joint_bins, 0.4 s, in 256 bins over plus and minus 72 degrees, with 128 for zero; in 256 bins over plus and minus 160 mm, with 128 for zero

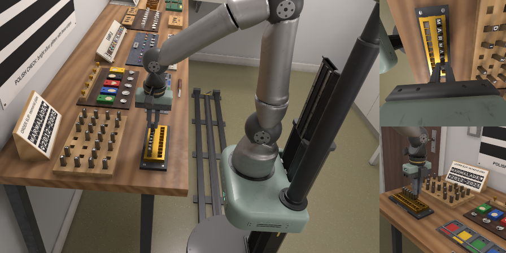R joints 15 2 11 127 -1 51 -93, 394 -28 78, 0 0 -100, 100 -1 0, 11. Torso joints 418. Base. Camera 351 772 687, -8 -79 -60, -99 1 11

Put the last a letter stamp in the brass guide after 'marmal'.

128 132 128 131 127 121 129 0 128 128 128 128
